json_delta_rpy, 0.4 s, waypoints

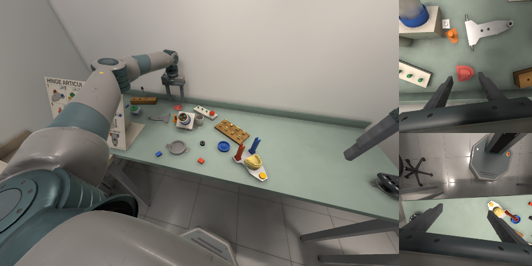R 440 -281 299, 0 0 -100, 0 100 0, 128. L 749 499 62, 0 0 -100, -30 95 0, 72. Base. Head 25 47. Camera 127 34 562, 62 29 -73, 43 -90 0

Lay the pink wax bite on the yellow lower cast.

{"right": {"position": {"x": 0.2, "y": 0.1, "z": -0.1}, "rotation": {"roll": 0.1, "pitch": 0.0, "yaw": 0.0}}, "left": {"position": {"x": 0.1, "y": 0.9, "z": -46.3}, "rotation": {"roll": 0.0, "pitch": 0.1, "yaw": -0.5}}, "base": {"forward": 0.0, "left": -0.1, "turn_left": 0.0}}
